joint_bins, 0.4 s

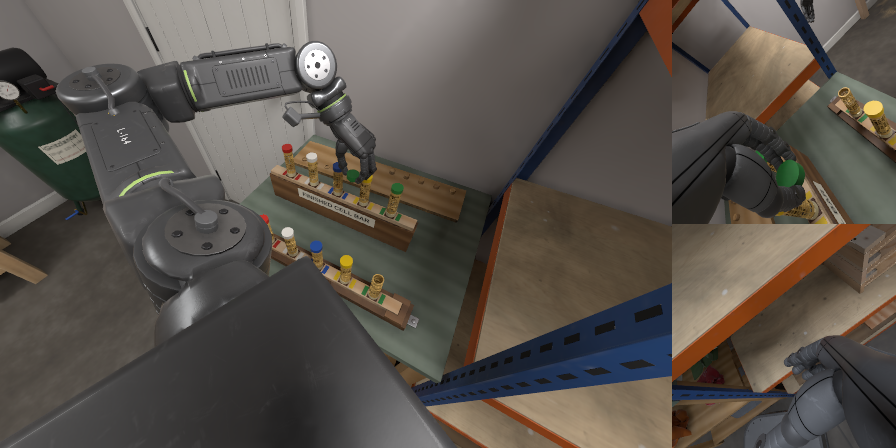R joints 111 126 -132 125 -76 56 -141, 263 -329 105, -14 87 -48, 76 -21 -62, 81, tips 13 -10 103, 18 89 104, 3 90 105, -11 90 102, -24 88 86. L joints 73 99 -71 116 122 -69 -57, 364 364 235, 0 2 -100, -35 93 2, 21, tips 12 -23 104, 20 -56 105, 5 -56 105, -9 -36 47, -18 -35 43. Torso joints 792. Base. Head 53 53. Camera 95 60 595, 36 49 -80, 80 -60 0

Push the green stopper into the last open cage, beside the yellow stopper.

128 128 128 128 128 128 128 255 128 128 128 128 128 128 128 128 128 128 128 128 128 128 128 117 106 126 171 113 140 132 20 128 128 128 128 128 128 128 128 128 128 128 128 128 128 128 128 128 128 128 128 128
